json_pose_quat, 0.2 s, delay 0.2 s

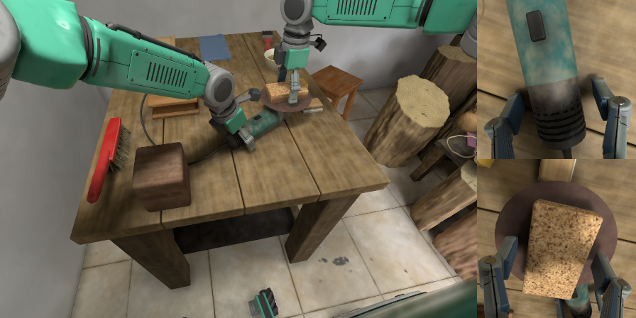R 626 -318 97, 0 -1 -100, -100 8 0, 86. L 553 -157 20, 15 -34 -93, -91 -42 0, 80. Camera 119 -25 468, 62 -18 -77, -28 -96 0
{"right": {"position": [0.626, -0.318, 0.097], "rotation": [0.001, 0.678, -0.735, 0.003], "gripper": 0.086}, "left": {"position": [0.553, -0.157, 0.020], "rotation": [0.103, 0.827, -0.529, 0.159], "gripper": 0.080}}

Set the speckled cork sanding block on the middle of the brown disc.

{"right": {"position": [0.626, -0.317, 0.122]}, "left": {"position": [0.551, -0.152, 0.051]}}
